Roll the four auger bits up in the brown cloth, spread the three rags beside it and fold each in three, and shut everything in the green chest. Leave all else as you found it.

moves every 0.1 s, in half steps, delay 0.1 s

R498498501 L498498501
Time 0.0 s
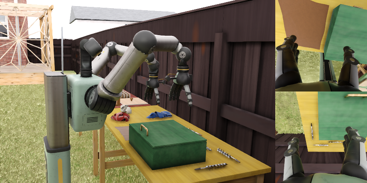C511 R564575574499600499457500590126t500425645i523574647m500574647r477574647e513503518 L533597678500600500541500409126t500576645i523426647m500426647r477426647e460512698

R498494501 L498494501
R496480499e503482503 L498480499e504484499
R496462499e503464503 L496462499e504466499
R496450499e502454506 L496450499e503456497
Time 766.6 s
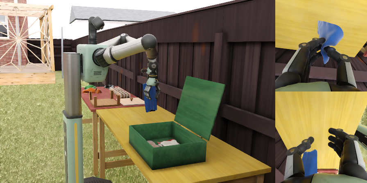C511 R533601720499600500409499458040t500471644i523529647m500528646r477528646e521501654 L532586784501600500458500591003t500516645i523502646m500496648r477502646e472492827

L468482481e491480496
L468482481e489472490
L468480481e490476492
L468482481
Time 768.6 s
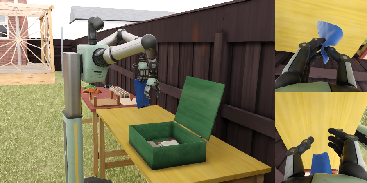C511 R534601720499600500409499458040t500471644i523529647m500528646r477528646e521501654 L515576773500600500458500591003t500516645i523502646m500496648r477502646e467483828

hold
hold
hold
hold
hold
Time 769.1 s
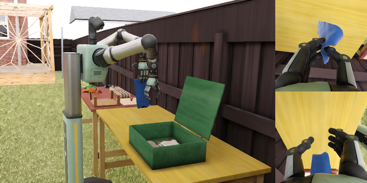C511 R534601720499600500409499458040t500471644i523529647m500528646r477528646e521501654 L515576773500600500458500591003t500516645i523502646m500496648r477502646e467483828

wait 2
R496494501 L496496501
R496484501e501486502 L496484501e501484496
R496468501e501470502 L496466501e501466496
R496454501e501458502 L496454501e501458496
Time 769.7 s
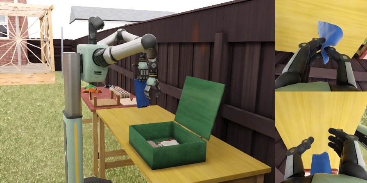C511 R534598720499600500409499458040t500471644i523529647m500528646r477528646e521497654 L516573773500600500458500591003t500516645i523502646m500496648r477502646e467479827

R496448501e500458500 L496450501e501458498
R496452501e501458502 L496452501e501460498
R496458501e501460504 L496458501e503462497
R498468501e503464505 L496470501e506466498
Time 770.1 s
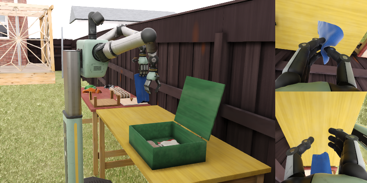C511 R533588720499600500409499458040t500471644i523529647m500528646r477528646e521488654 L515563773501600500458500591003t500516645i523502646m500496648r477502646e466470827

Re505476505 L496484501e506478498
hold
R496498501
hold
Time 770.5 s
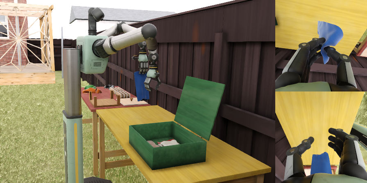C511 R533586720499600499409499458040t500471644i523529647m500528646r477528646e521485654 L515560773500600500458500591003t500516645i523502646m500496648r477502646e467467827

hold
hold
hold
B500497500
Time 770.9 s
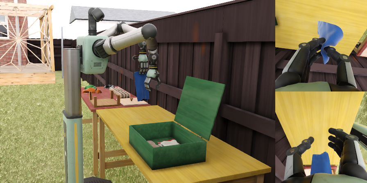C511 R533585720499600500409499458040t500471644i523529647m500528646r477528646e521485654 L515560773500600500458500591003t500516645i523502646m500496648r477502646e467467827

B499491499
B498486499
B498481498
B498476498
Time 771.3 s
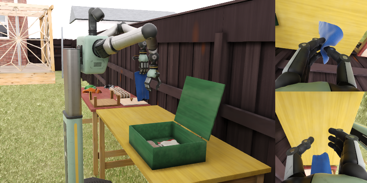C511 R535585717499600499409499459040t500471644i523529647m500528646r477528646e523485648 L517560769500600500458500591003t500516645i523502646m500496648r477502646e469467822

B497470497
L499498498 B496466497
B495461497
B495457497
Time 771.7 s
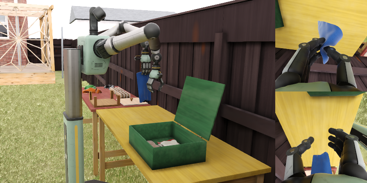C511 R539585702499600499409499459040t500471644i523529647m500528646r477528646e527485633 L522560755500600500459500591003t500516645i523502646m500496648r477502646e474467808

B495453496
B494449495
B494446495
B494444495
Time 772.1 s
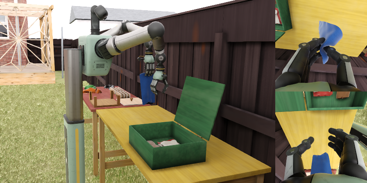C511 R545585681499600500408499460040t500471644i523529647m500528646r477528646e533485611 L529560734500600500460500592003t500516645i523502646m500496648r477502646e482467786

B493441495
B493439495
B493438494
B493436494
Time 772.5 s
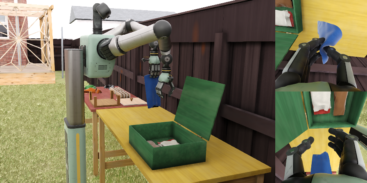C511 R554585650499600500407499462040t500471644i523529647m500528646r477528646e539485584 L538560704500600500462500592003t500516645i523502646m500496648r477502646e492467760

B493435494
B493435494
B493436495
B493437495
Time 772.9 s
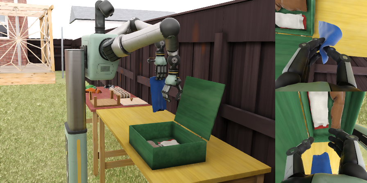C511 R561585624499600500407499464040t500471644i523529647m500528646r477528646e546485555 L546560678500600500463500593003t500516645i523502646m500496648r477502646e502467732

B493437494
B493439494
B493440495
B493444495
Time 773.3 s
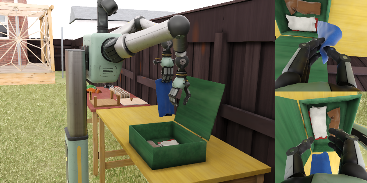C511 R568585596499600500406499465040t500471644i523529647m500528646r477528646e552485528 L554560650500600500465500594003t500516645i523502646m500496648r477502646e510467705

R497498503 B494446495
B494448496
B495452496
B495456496
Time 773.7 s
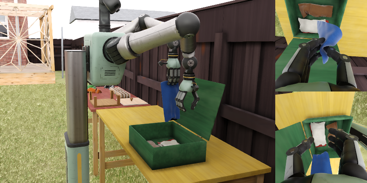C511 R573585572499600500406499466040t500471644i523529647m500528646r477528646e556485504 L560560626500600500466500594003t500516645i523502646m500496648r477502646e517467682

B496460496
B496464497
B496469497
B497474498
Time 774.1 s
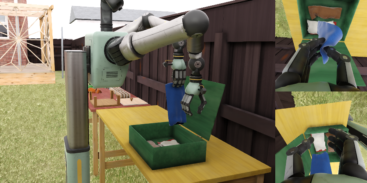C511 R577585554499600500405499467040t500471644i523529647m500528646r477528646e559485488 L564560608500600500467500594003t500516645i523502646m500496648r477502646e522467666

B498479498
B498484499
B499490499
B500495500
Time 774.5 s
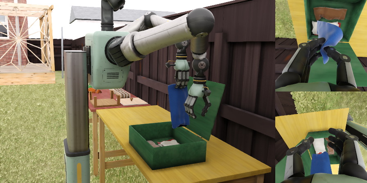C511 R579585545499600500405499468040t500471644i523529647m500528646r477528646e560485481 L566560599500600500467500595003t500516645i523502646m500496648r477502646e524467659

hold
hold
hold
hold
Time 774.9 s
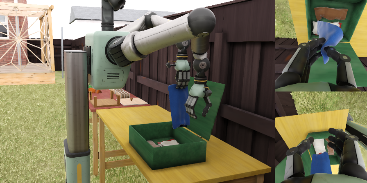C511 R579585545499600500405499468040t500471644i523529647m500528646r477528646e560485480 L567560599500600500467500595003t500516645i523502646m500496648r477502646e524467658

hold
hold
hold
hold
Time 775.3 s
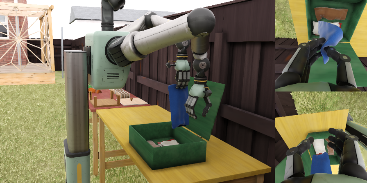C511 R579585544499600500405499468040t500471644i523529647m500528646r477528646e560485480 L567560599500600500467500595003t500516645i523502646m500496648r477502646e524467658

hold
hold
hold
hold
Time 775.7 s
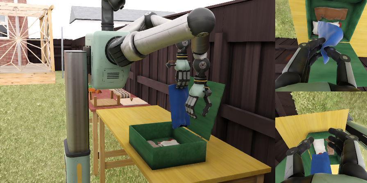C511 R579585545499600500405499468040t500471644i523529647m500528646r477528646e560485480 L567560599500600500467500595003t500516645i523502646m500496648r477502646e524467658

hold
hold
hold
hold
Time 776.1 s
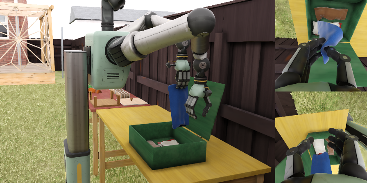C511 R579585545499600500405499468040t500471644i523529647m500528646r477528646e560485480 L567560599500600500467500595003t500516645i523502646m500496648r477502646e524467658

hold
hold
hold
hold
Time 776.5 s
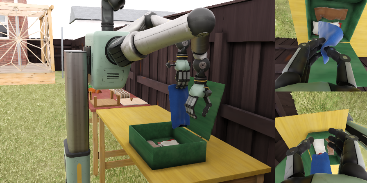C511 R579585545499600500405499468040t500471644i523529647m500528646r477528646e560485480 L567560599500600500467500595003t500516645i523502646m500496648r477502646e524467658

hold
hold
hold
hold
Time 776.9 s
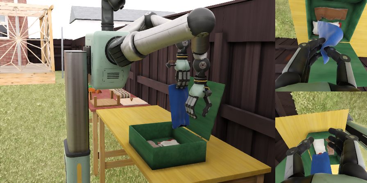C511 R579585545499600500405499468040t500471644i523529647m500528646r477528646e560485480 L567560599500600500467500595003t500516645i523502646m500496648r477502646e524467658

hold
hold
hold
hold
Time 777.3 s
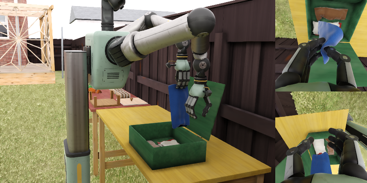C511 R579585545499600500405499468040t500471644i523529647m500528646r477528646e560485480 L567560599500600500467500595003t500516645i523502646m500496648r477502646e524467658

hold
hold
hold
hold
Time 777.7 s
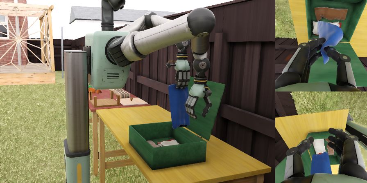C511 R579585545499600500405499468040t500471644i523529647m500528646r477528646e560485480 L567560599500600500467500595003t500516645i523502646m500496648r477502646e524467658

hold
hold
hold
hold
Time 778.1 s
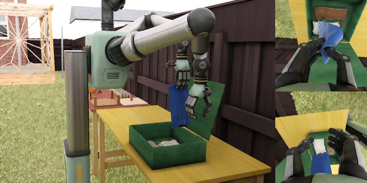C511 R579585545499600500405499468040t500471644i523529647m500528646r477528646e560485480 L567560599500600500467500595003t500516645i523502646m500496648r477502646e524467658

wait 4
L498504499
L499510496498498501500
L502518491
L507526488500498500500
L511534480
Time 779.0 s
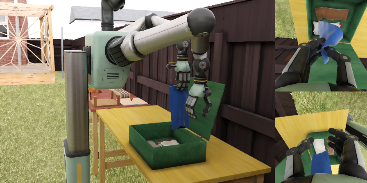C511 R579585545499600500405499468040t500471644i523529647m500528646r477528646e560485480 L567563597500600499467501594003t500516645i523502646m500496648r477502646e526470656

L514540474
L515544471
L513548472
L514548474
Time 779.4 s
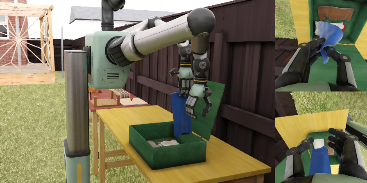C511 R579585545499600500405499468040t500471644i523529647m500528646r477528646e560485480 L571573591500600500466500594003t500516645i523502646m500496648r477502646e531477649

L512548476
L511546480
L508542483e511526472
L505538488
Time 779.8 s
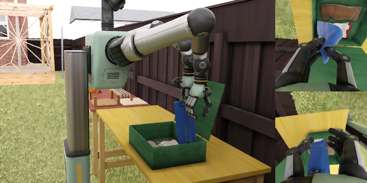C511 R579585545499600500405499468040t500471644i523529647m500528646r477528646e560485480 L575583586500600500466500594003t500516645i523502646m500496648r477502646e534483643

L500534494
L499528496
L498522499
L496516501
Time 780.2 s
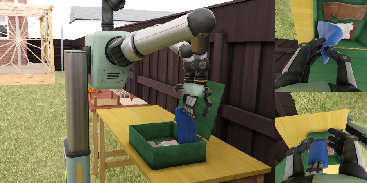C511 R579585545499600500405499468040t500471644i523529647m500528646r477528646e560485480 L575591584500600500466500594003t500516645i523502646m500496648r477502646e536488641

L497512503
L494512508
L493512512
L492514517
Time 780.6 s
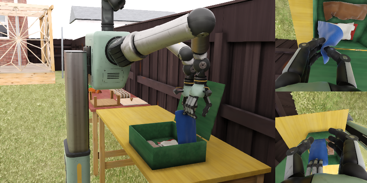C511 R579585545499600500405499468040t500471644i523529647m500528646r477528646e560485480 L575594585500600500466500594003t500516645i523502646m500496648r477502646e536490642

L489514520
L488514524
L488514526
L487516528
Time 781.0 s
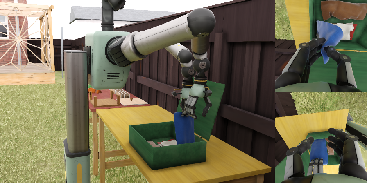C511 R579585545499600500405499468040t500471644i523529647m500528646r477528646e560485480 L574597589500600500466500594003t500516645i523502646m500496648r477502646e536491646

L485516531
L484518535e498504523
L484520535
L484522535
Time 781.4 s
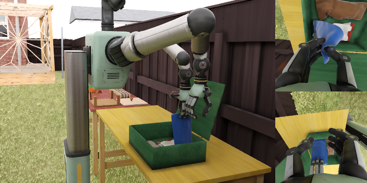C511 R579585545499600500405499468040t500471644i523529647m500528646r477528646e560485480 L571602596500600500466500594003t500516645i523502646m500496648r477502646e536492652

L484526535
L485528537
L482530536
L484530535
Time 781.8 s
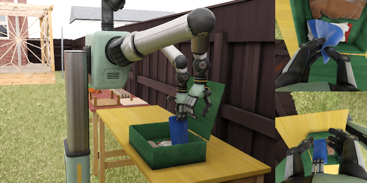C511 R579585545499600500405499468040t500471644i523529647m500528646r477528646e560485480 L568608603500600499466501594003t500516645i523502646m500496648r477502646e535495659

L486530533
L487528528
L486526526
L490520523
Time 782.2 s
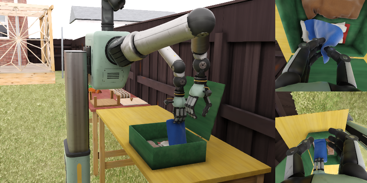C511 R579585545499600500405499468040t500471644i523529647m500528646r477528646e560485480 L566614610500600500466501594003t500516645i523502646m500496648r477502646e534499664

L491514515e499502504
L494506508e501498496
Le501504498
hold
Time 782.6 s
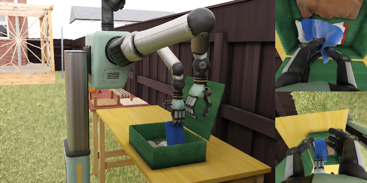C511 R579585545499600500405499468040t500471644i523529647m500528646r477528646e560485480 L565617613500600500466500594003t500516645i523502646m500496648r477502646e534500664

hold
hold
hold
L499498502
L499498504
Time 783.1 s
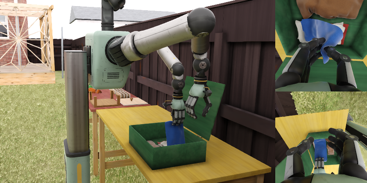C511 R579585545499600500405499468040t500471644i523529647m500528646r477528646e560485480 L565617613500600500466500594003t500516645i523502646m500496648r477502646e534500665

hold
hold
hold
L497502503502502501500
L495506505505502503500
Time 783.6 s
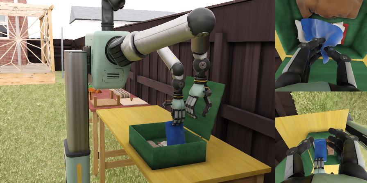C511 R579585545499600500405499468040t500471644i523529647m500528646r477528646e560485480 L565617613500600500466500594003t500516645i523502646m500496648r477502646e534500664

L492512510507500502500
L492518519509500502500
L490522525511500503500
L487526530514500505500
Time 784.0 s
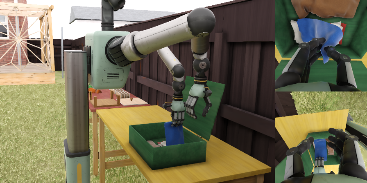C511 R579585545499600500405499468040t500471644i523529647m500528646r477528646e560485480 L564621616498600506467494594003t500516645i523502646m500496648r477502646e535502661

L487530530514500505500
L488534532516500506500
L488534534518500506500
L486536535518500506500e507544480
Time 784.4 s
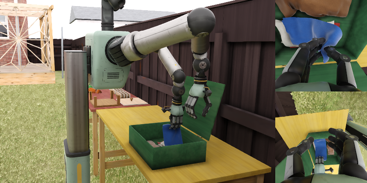C511 R579585545499600500405499468040t500471644i523529647m500528646r477528646e560485480 L562628623494598517467482593003t500516645i523502646m500496648r477502646e537507656

L487536537518500506500e508550481
L488536534518500506500e504548476
L488534532518502506500e502550477
L486534533518500506500
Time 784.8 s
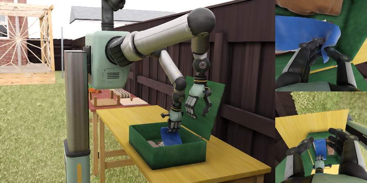C511 R579585545499600500405499468040t500471644i523529647m500528646r477528646e560485480 L560636631489595530468468589003t500516645i523502645m500496648r477502646e538518653

L487532530516500504500
L491528527514500505500
L490526525514500505500
L489522521513500503500
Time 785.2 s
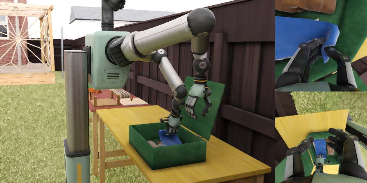C511 R579585545499600500405499468040t500471644i523529647m500528646r477528646e560485480 L558643637485590540470457585003t500516645i523502646m500496648r477502646e538525647

L490520517511500503500
L493518514509500502500
L494516510
L496514507502502499500
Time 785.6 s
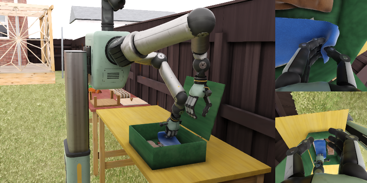C511 R579585545499600500405499468040t500471644i523529647m500528646r477528646e560485480 L557648640483587547471450582003t500516645i523502645m500496648r477502646e537530643

L497514503
L498514499500500500500
L498514499e495526495
L498512499e494528500
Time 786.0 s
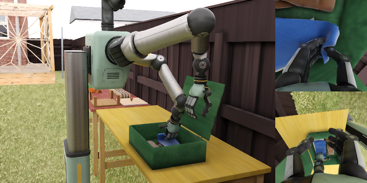C511 R579585545499600500405499468040t500471644i523529647m500528646r477528646e560485480 L557651641483586547471450582003t500516645i523502645m500496648r477502646e536534642

L496510501
L498508501
hold
L498500501
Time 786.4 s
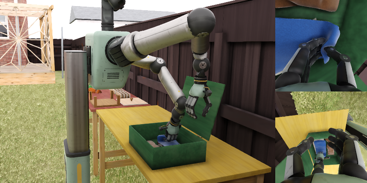C511 R579585545499600500405499468040t500471644i523529647m500528646r477528646e560485480 L557654640483586547471450582003t500516645i523502645m500496648r477502645e536536642

hold
hold
L496498507498500499500
L493498512493500498500t500497498i500495501m500502498r500496501
L491498515489500497500t500508500i500485502m500486500r500485502
